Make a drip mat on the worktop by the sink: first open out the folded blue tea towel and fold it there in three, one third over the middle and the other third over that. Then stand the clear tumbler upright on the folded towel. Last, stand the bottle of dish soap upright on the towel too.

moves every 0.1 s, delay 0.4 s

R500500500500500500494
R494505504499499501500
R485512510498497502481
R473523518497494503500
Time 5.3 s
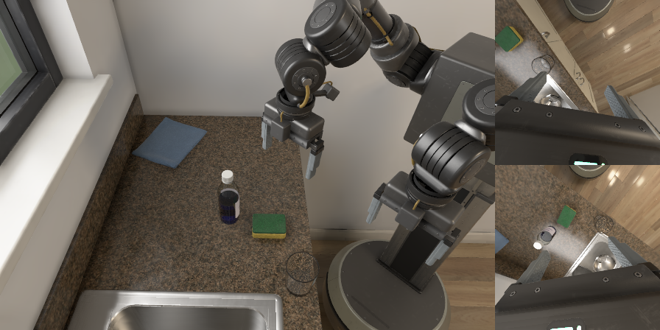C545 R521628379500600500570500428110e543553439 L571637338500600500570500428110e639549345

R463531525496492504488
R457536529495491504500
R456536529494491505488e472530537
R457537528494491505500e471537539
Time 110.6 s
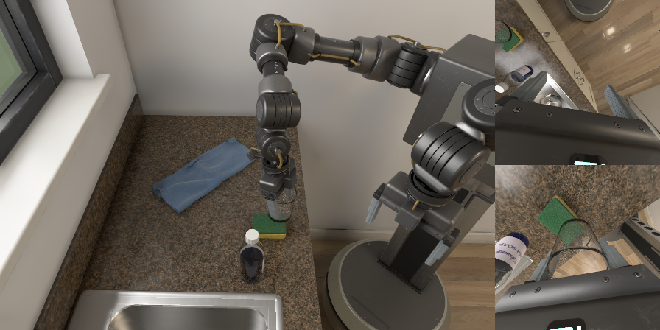C545 R523687398518598489549500587078e515601464 L571637338500600500570500428110e639550345

R469502551500488501500
R469502551500489501500
R469502551500489500500e505500519
R469501550500489500500e504498513
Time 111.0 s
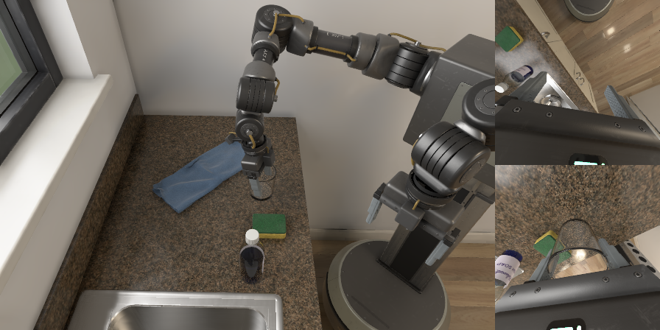C545 R511688418520598493535500594078e516602478 L571637338500600500570500428110e639550345

R469501551501488501500
R470502550501489501500
R474506542500490501500
R479512533500493500500
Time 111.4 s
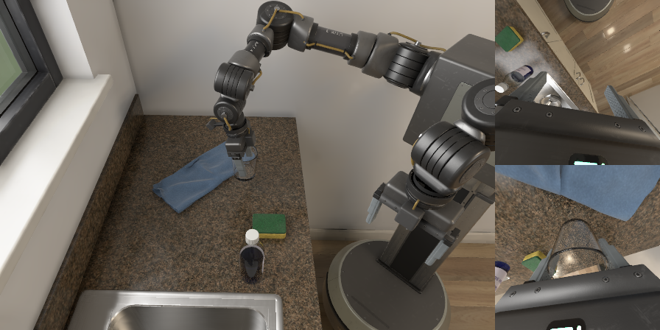C545 R498689438521598495520500598078e518603489 L571637338500600500570500428110e639550345

R487520519501495501500
R495524508
R500520501
R501512500
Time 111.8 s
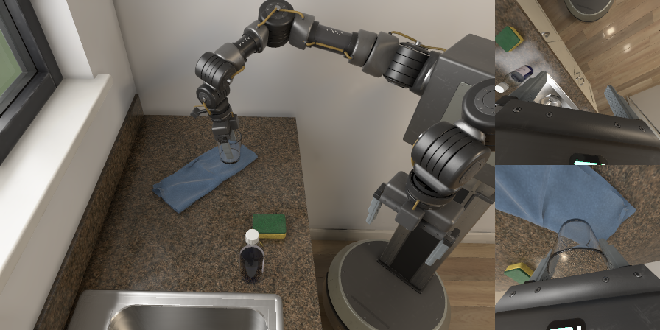C545 R486691457521598498506501600078e519603492 L571637338500600500570500428110e639550345

R500505499
hold
hold
hold
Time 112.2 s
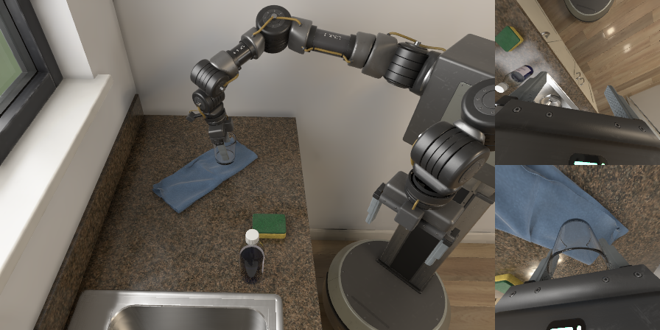C545 R483700463521598500501500600078e518608491 L571638338500600500570500428110e639550345

R500500500500500500532
hold
hold
hold
hold
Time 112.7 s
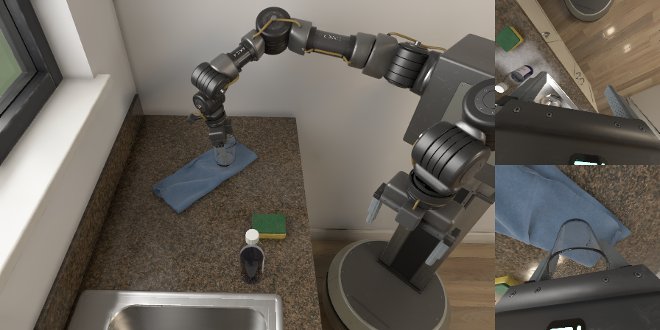C545 R483701462521598500501500600078e518608490 L571637338500600500570500428110e639550345

hold
hold
hold
R501490500
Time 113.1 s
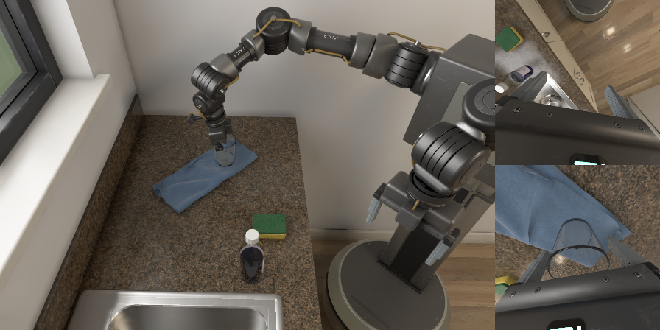C545 R483701462521598500501500600110e518608490 L571637338500600500570500428110e639550345

R501478500
R500465500
R501457499e504476500
R501453496e505473498
R502455491500500501493e505471496
R504462474500500503500e504475492
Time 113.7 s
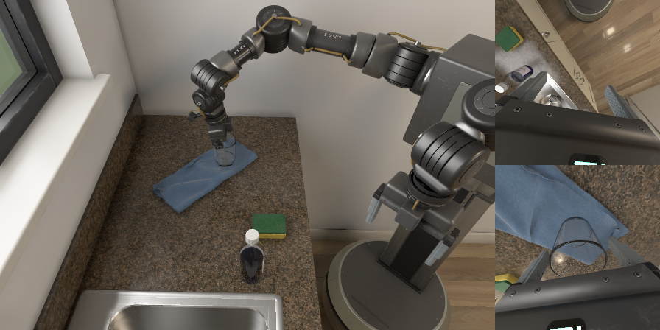C545 R483697462520598500501500600110e518607491 L571637338500600500570500428110e639550345

R507469455501500506489e501479485
R508476442501500508500e499482478
R509477435500500509493e498481471
R509478434500500509500
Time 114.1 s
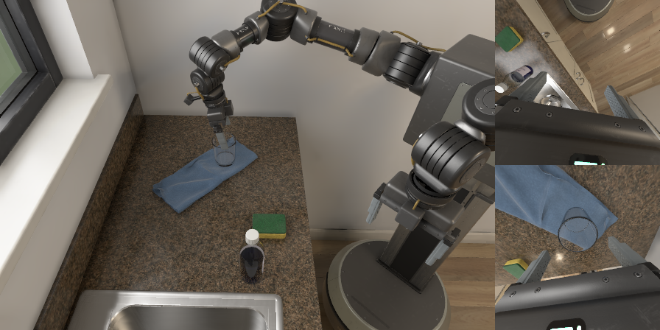C545 R483680461520598499501500600106e520597492 L571637338500600500570500428110e639550345

R510478434500500509493
R510479435500500509500e503477457
R510479434499500509492e506475452
R510481436500500508500e508479450
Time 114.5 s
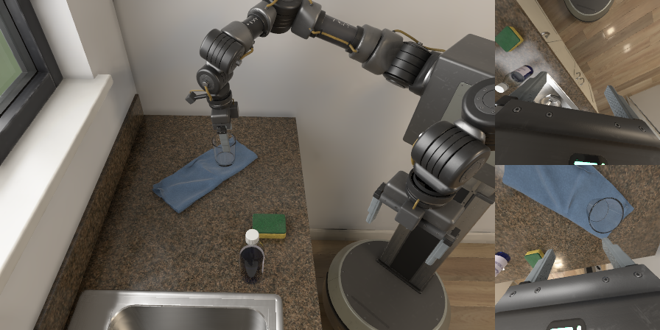C545 R486668437508600500501500600088e520587480 L571637338500600500570500428110e639550345

R510484437500500507496e509486449
R511488436500500507500e510490446
R512492437499500507496e512493446
R514495438500500506500
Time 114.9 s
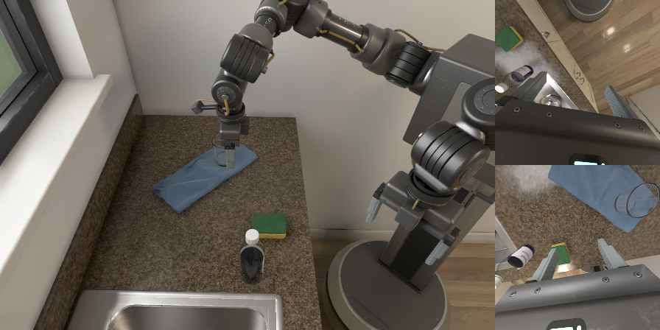C545 R490660412496600500501500600073e522578462 L571637338500600500570500428110e639550345

R515498439500500505497
R515502440500500504500
R514504442499500504500
R512504450499499503500
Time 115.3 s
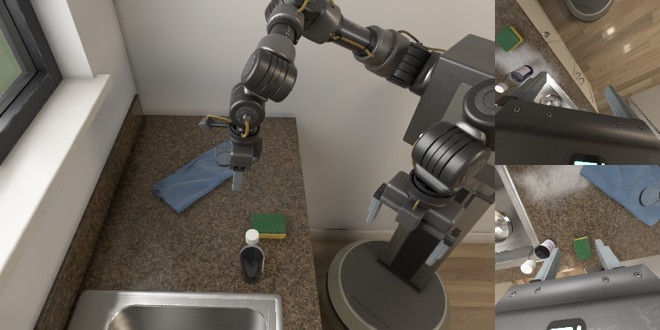C545 R494656390488599500502500600065e526575445 L571637338500600500570500428110e639550345

R510503462500499503500
R505501480
R502500493500500501497
hold
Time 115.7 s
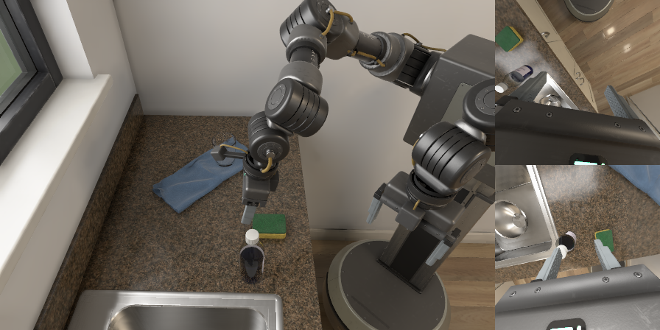C545 R500656366482598501502500600062e533577423 L571637338500600500570500428110e639550345

hold
hold
hold
hold
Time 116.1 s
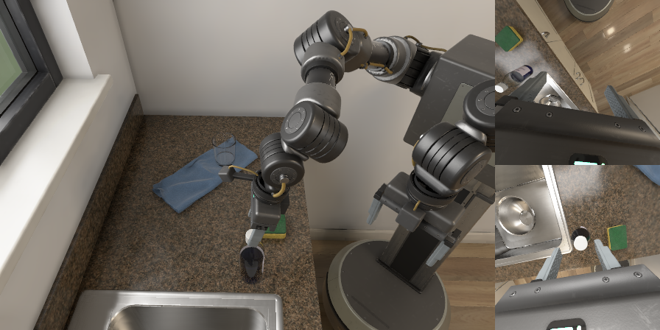C545 R503657355479598501501499600060e539580412 L571637337500600500570500428110e639550345

R499505501
R498513503
R498521504
R499525504
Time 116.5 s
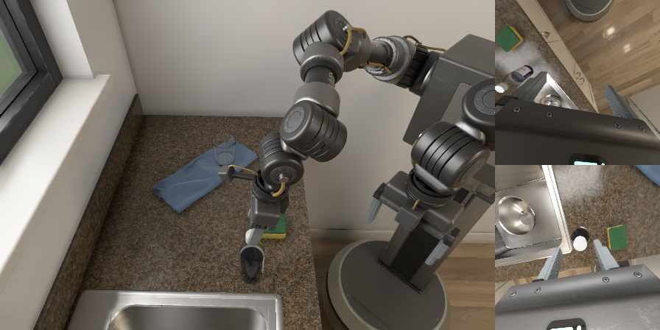C545 R503657356479598500501500600059e539580412 L571637338500600500570500428110e639550345

R499525502
R500523501
R500514500
hold
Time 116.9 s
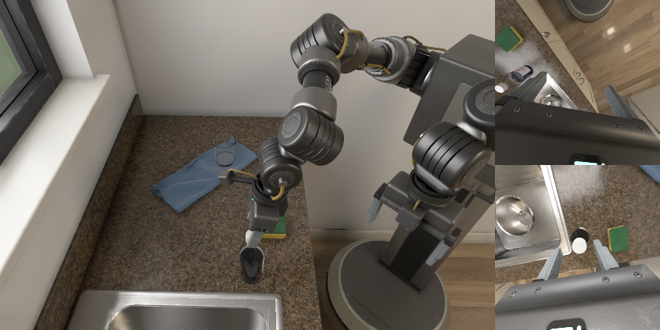C545 R503662357479598501501500600059e536583413 L571637338500600500570500428110e639550345

hold
R500499500500500500492
hold
hold
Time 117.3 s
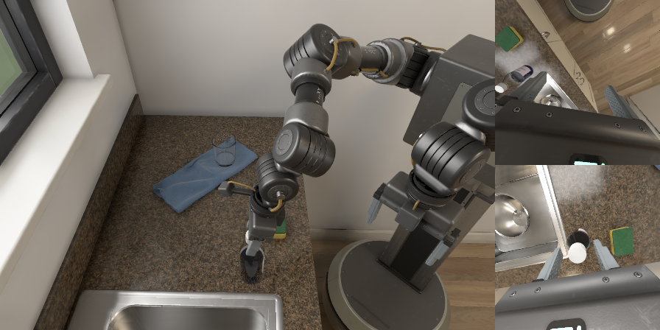C545 R502670357479598501501500600059e534587413 L571637338500600500570500428110e639550345

R501500500500500500492
hold
R500500500499500500492
R500499500
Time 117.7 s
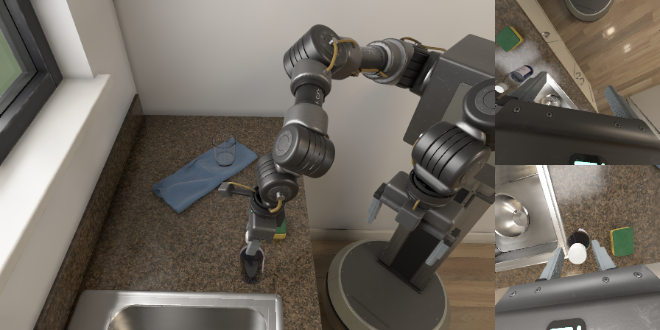C545 R502670357479598500501500600051e534587413 L571637338500600500570500428110e639550345

R500499500500500500492
hold
R500500500500500500492
hold
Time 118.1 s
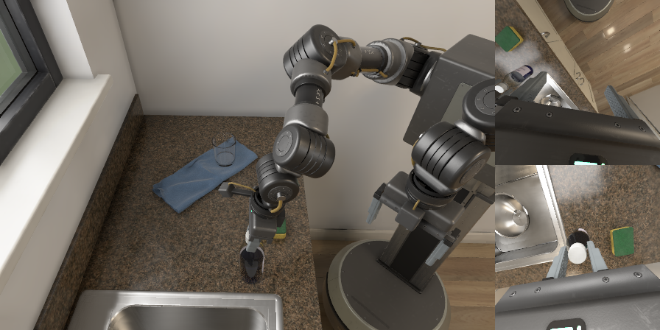C545 R502670357479598500501500600035e534587414 L571637338500600500570500428110e639550345

hold
hold
hold
R501493500
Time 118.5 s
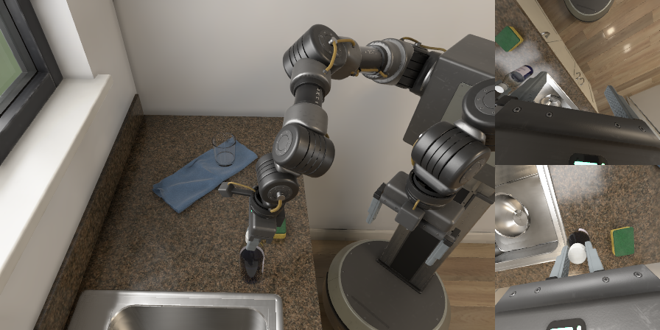C545 R502670357479598500501500600029e534587414 L571637338500600500570500428110e639550345

R501485500
R500479500
R501479500e506487499
R501486500e505490499
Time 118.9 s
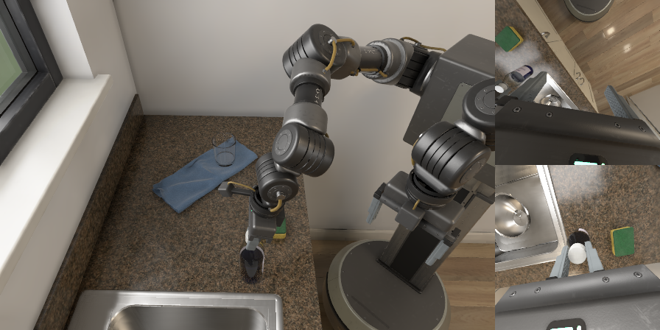C545 R502670357479598500501500600029e534587414 L571637338500600500570500428110e639550345

hold
hold
R500499500
hold
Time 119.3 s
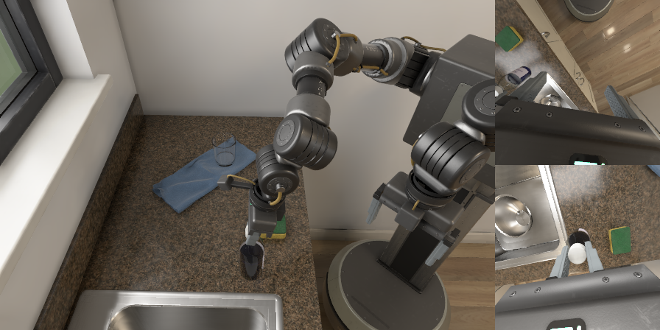C545 R502663357479598500501500600029e536582414 L571637338500600500570500428110e639550345

hold
hold
R495499510
R487499521
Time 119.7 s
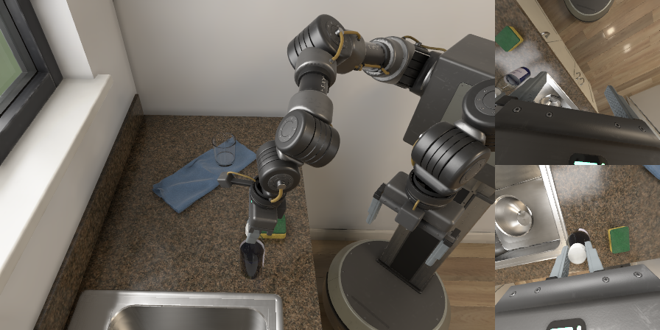C545 R502663357479598500501500600029e536582414 L571638338500600500570500428110e639550345

R477499534
R472498542
R470499547
R471499547
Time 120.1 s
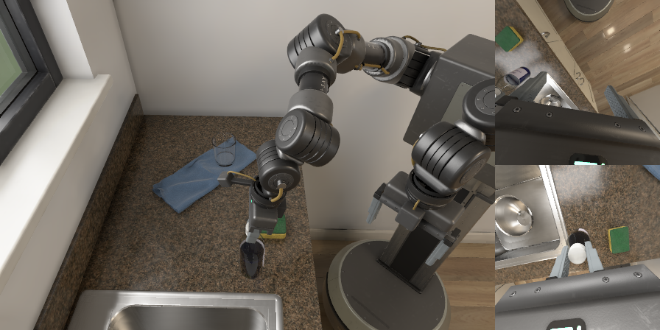C545 R502663358479598500501500600029e535582415 L571637338500600500570500428110e639550345

R471499545e488497536
R471498545
R471498546
R470498547
